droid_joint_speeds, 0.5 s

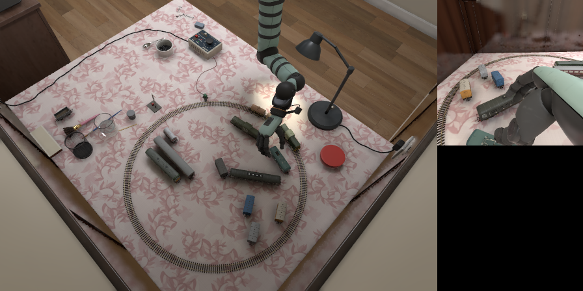R joints -8 4 111 60 -50 23, 516 -96 112, 62 13 -78, 32 -94 10, 56, tips 15 11 124, 24 82 126, 5 83 125, -14 82 122, -36 83 110. Torso joints 325. Base. Camera 1005 -452 1191, -46 12 -88, 23 97 1

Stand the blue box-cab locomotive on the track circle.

[-0.07, 0.02, -0.07, 0.14, 0.08, -0.01, 0.42, 0.000, 0.000, 0.000, 0.000, 0.000, 0.000, 0.000, 0.000, 0.000, 0.000, 0.000, 0.000, 0.000, 0.000, 0.000, 0.000, 0.000, 0.000, 0.000]
